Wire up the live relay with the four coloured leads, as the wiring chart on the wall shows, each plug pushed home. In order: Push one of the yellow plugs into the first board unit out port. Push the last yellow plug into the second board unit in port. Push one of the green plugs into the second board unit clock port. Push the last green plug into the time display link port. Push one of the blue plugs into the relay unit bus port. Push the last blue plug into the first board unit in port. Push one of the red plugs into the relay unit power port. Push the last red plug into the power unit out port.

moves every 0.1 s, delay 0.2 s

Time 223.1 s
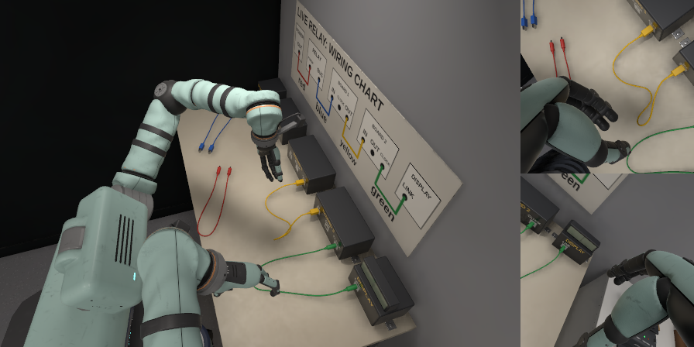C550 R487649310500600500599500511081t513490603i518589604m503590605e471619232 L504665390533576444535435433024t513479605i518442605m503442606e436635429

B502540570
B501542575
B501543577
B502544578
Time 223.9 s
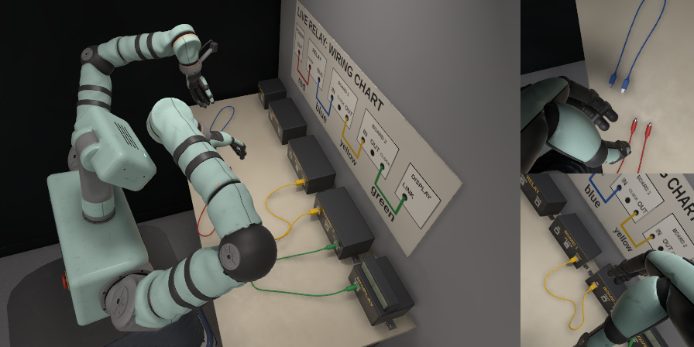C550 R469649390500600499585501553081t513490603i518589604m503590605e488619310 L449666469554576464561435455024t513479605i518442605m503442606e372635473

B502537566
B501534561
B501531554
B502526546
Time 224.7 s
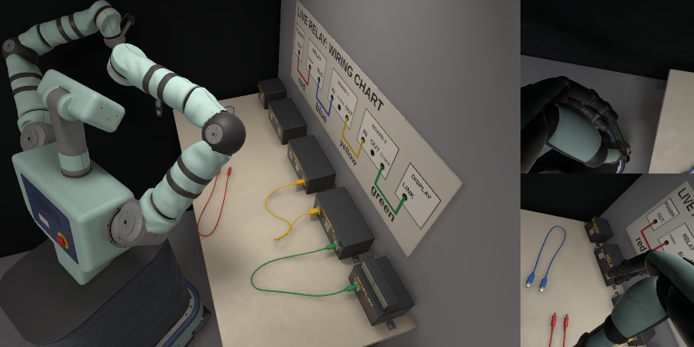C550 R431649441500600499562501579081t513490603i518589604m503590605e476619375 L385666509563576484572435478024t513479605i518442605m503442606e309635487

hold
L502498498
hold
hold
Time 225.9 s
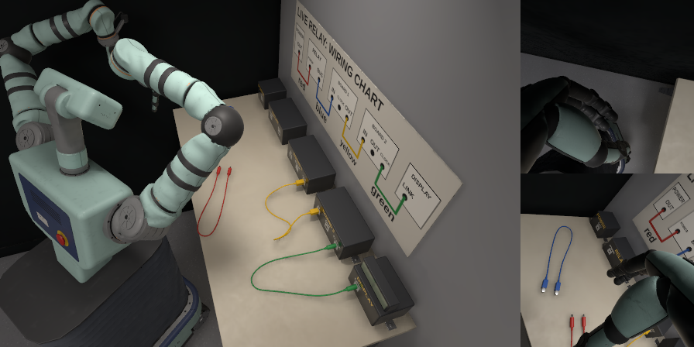C550 R428652446487599499571510569081t513490603i518589604m503590605e474620383 L381665510564576486573435480024t513479605i518442605m503442606e303635487

R502515516497535522500e502509513
R504518519496540523500e502510513
R506519520494545524500e502512515
R508521521492549523500e502514516
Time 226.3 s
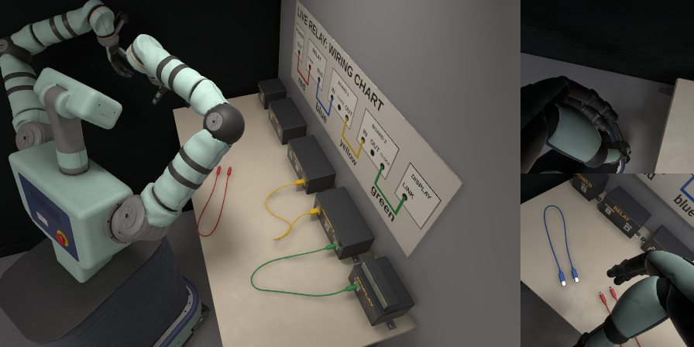C550 R428658454457590510588538529081t513490603i518589604m503590605e474623387 L381665510564576486573435480024t513479605i518442605m503442606e303634487

R510523521490553521500e501514516
R512526520488557520500e501515517
R514527518485559518500e501515516
R515528516482561517500e500516517
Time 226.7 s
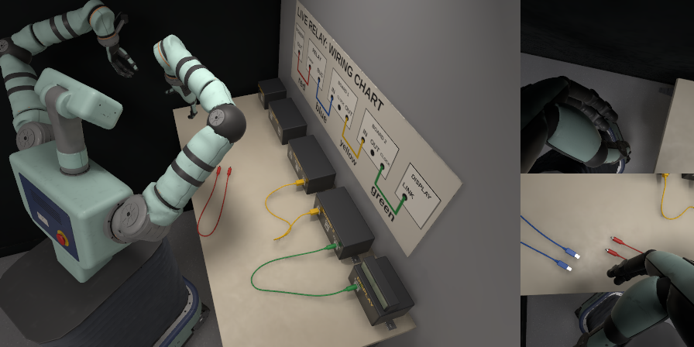C550 R431668465447576538563565458081t513490603i518589604m503590605e475628394 L381666510564576486573435480024t513479605i518442605m503442606e303635487

R515529514481561515500e500517517
R515529512479560512500e500517515
R514528510477558511500e499517516
R512526508476556510500e500518513
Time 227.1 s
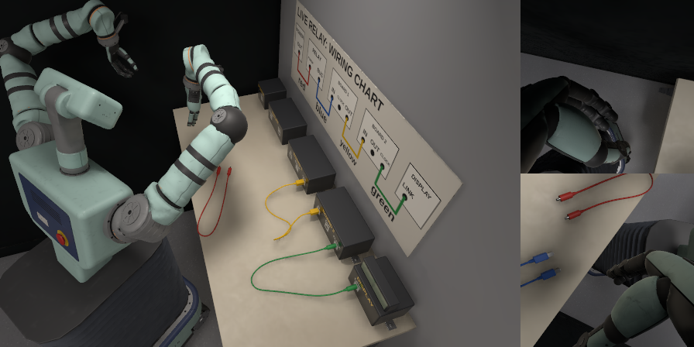C550 R439682473474580554484552416081t513490603i518589604m503590605e475635400 L381666510564576486573435480024t513479605i518442605m503442606e303635487

R510524506475553509500e499517512
R509521505476548508500
R508518505477544507500
R507516505478540507500
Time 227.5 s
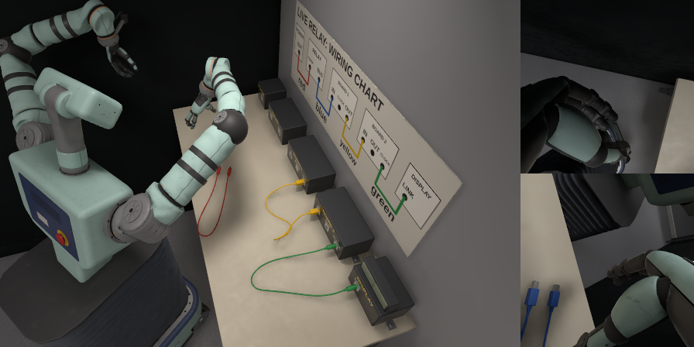C550 R444694477499595531416516448081t513490603i518589604m503590605e475642406 L381665510564576486573435480024t513479605i518442605m503442606e303634487

R505514505481535506500e498513510
R503510504484529505500e497508507
R502507503487523505500 L500498498
R502505502490517504500
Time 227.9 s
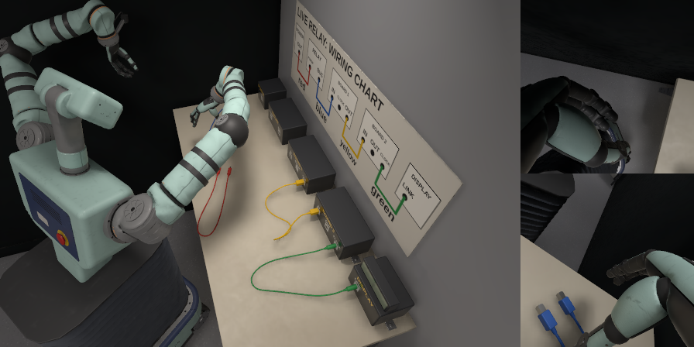C550 R447702479498600499400498501081t513490603i518589604m503590605e475648409 L381666510564576486573435480024t513479605i518442605m503442606e303635487

R502503500493511502500
R501501499497506501500
hold
hold
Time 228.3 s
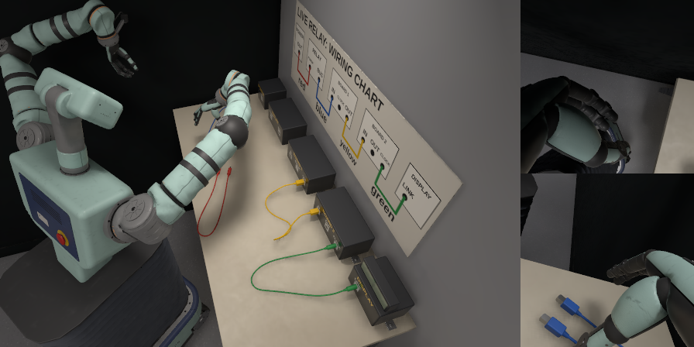C550 R448704480491599486403495524081t513490603i518589604m503590605e475651411 L381665510564576486573435480024t513479605i518442605m503442606e303635487

R500498498
hold
R500498498
R500497497
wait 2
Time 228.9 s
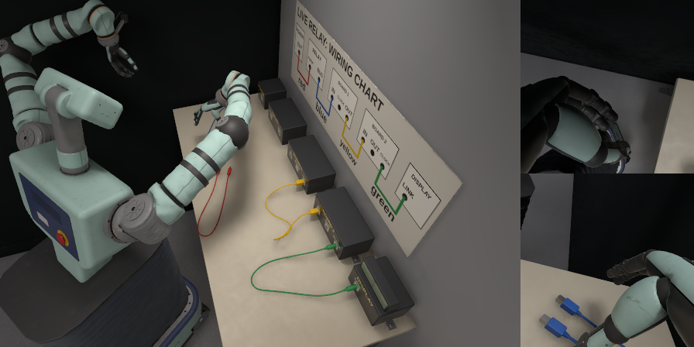C550 R448704480491599486403495525081t513490603i518589604m503590605e475651411 L381666510564576486573435480024t513479605i518442605m503442606e303635487

hold
R499501498t500506501i500494501m500494500
R499504498t500511501i500489501m500488500
R500506498t500511501i500488501m500488500
R500506498t500512500i500489500m500488500
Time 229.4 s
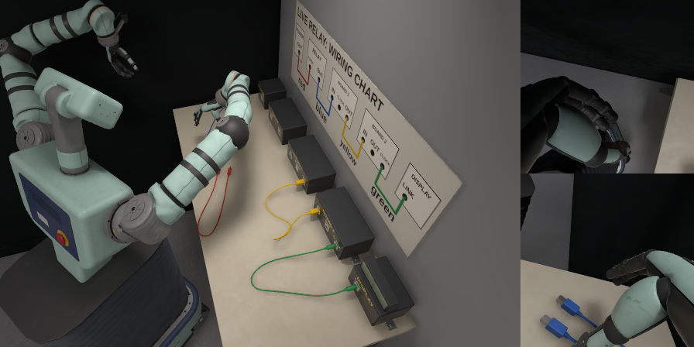C550 R448704479491599486403495525081t513493604i518585605m503587605e475651410 L381665510564576486573435480024t513479605i518442605m503442606e303635487

R500506498t500511500i500489500m500488500
R500506498t500512500i500489500m500488500
R499506498t500512500i500489500m500488500
R499506498t500505500i500498500m500499500
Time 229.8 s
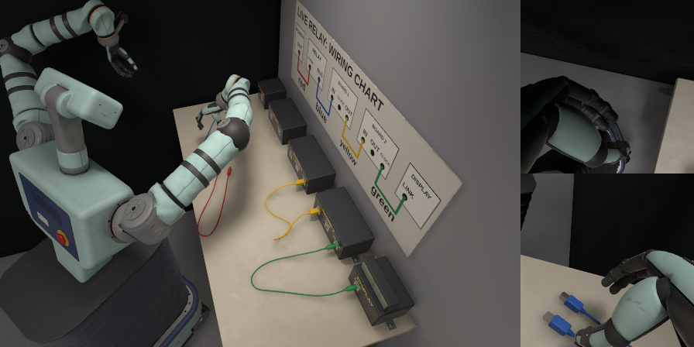C550 R448708479491599486403495525051t513507605i518570606m504571605e476652410 L381666510564576486573435480024t513479605i518442605m503442606e303635487

R500506498t501517497i500490498m500495499
R500506498t500501500i500497500m500497500
R500506498t500504499i500495499m500497499
R500506498t501515496i500488497m500493498
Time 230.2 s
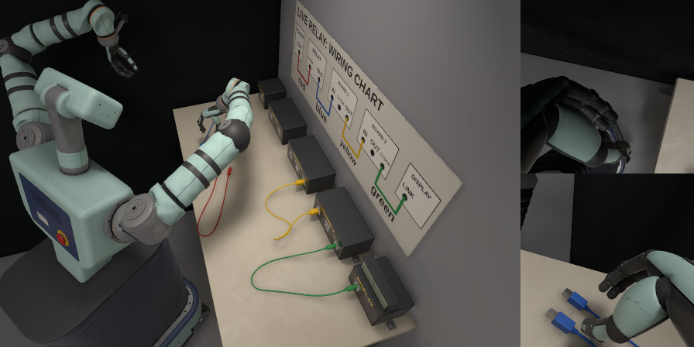C550 R448711479491599486403495525029t513520604i518561605m504563605e476654411 L381665510564576486573435480024t513479605i518442605m503442606e303635487

R500505498t500498500i500501500m500499500
R500505499
R500504499t499490502
R500503498
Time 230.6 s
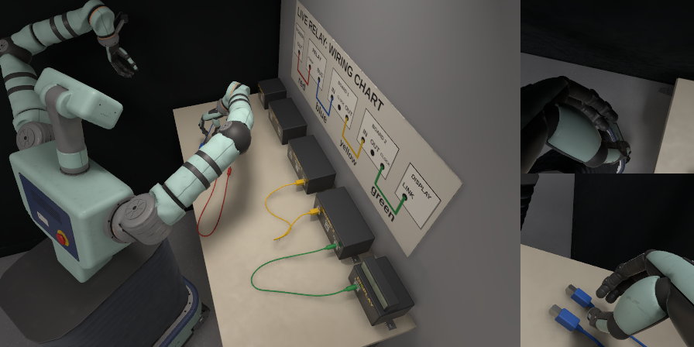C550 R448714479491599486403495525019t513525603i518555604m504559604e477656411 L381665510564576486573435480024t513479605i518442605m503442606e303635487

hold
R499499498
hold
hold
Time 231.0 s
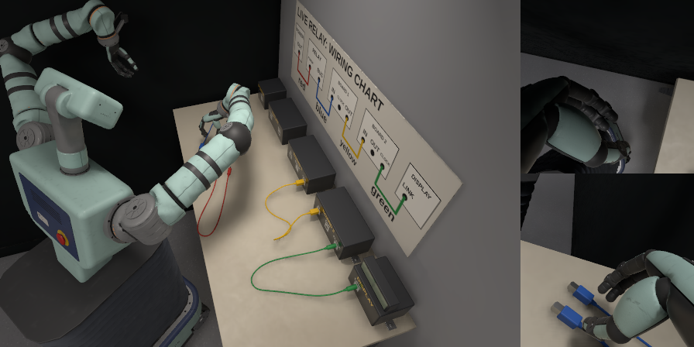C550 R448716479491599486403495525030t513518604i518560605m504560605e477657411 L381666510564576486573435480024t513479605i518442605m503442606e303635487

R500510499500499500500
R500522500
R500524500
R500520499
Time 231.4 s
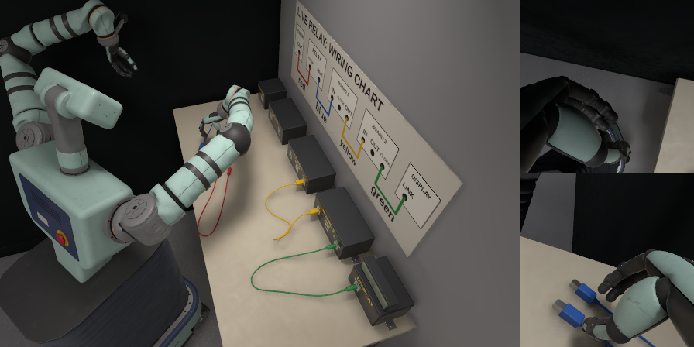C550 R447720479491599486403495524030t513518604i518560605m504560605e476658412 L381665510564576486573435480024t513479605i518442605m503442606e303635487

R500516498
R499512498
R499507498
hold
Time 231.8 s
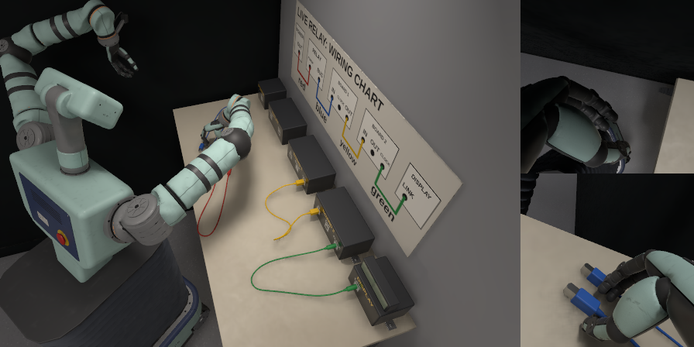C550 R447729480491599486403495524030t513518604i518560605m504560605e476664414 L381665510564576486573435480024t513479605i518442605m503442606e303635487

hold
hold
R500499498
R500500498
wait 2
Rt501512500
Rt501514500
R500500499
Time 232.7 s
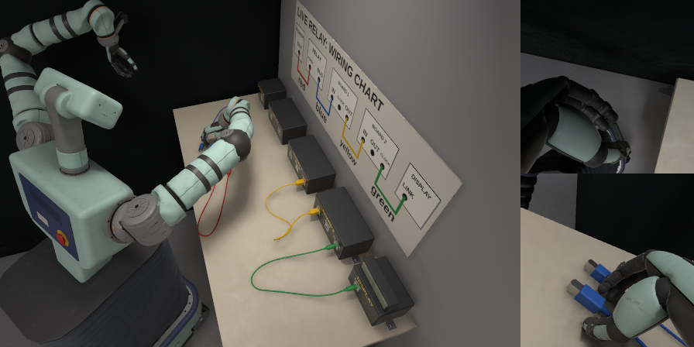C550 R447730480491599486403495524030t512518604i518560605m504560605e476665414 L381665510564576486573435480024t513479605i518442605m503442606e303635487

Rt501507500
hold
hold
hold
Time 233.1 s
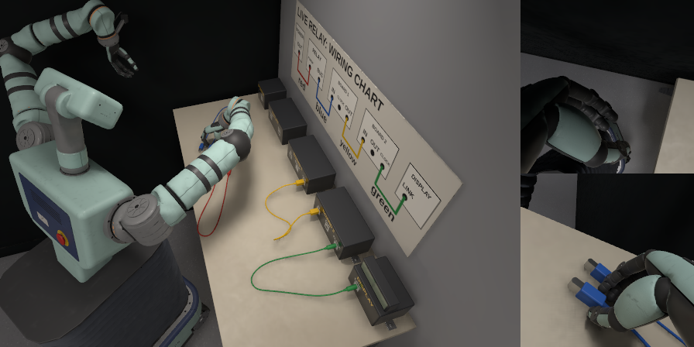C550 R447730480491599486403495524017t514530604i518560605m504560605e476665414 L381666510564576486573435480024t513479605i518442605m503442606e303635487

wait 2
Rt503518492
Rt503519492
hold
Rt501507497i500495500m500501501
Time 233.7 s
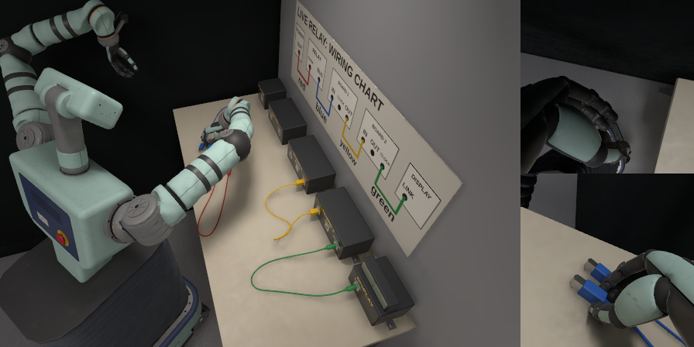C550 R447730480491599486403495524010t515538602i518562605m504560605e476665414 L381666510564576486573435480024t513479605i518442605m503442606e303635487

Rt500505498i500493499
Rt500504498m500501501
Rt500504498m500502501
R500499498i500495499
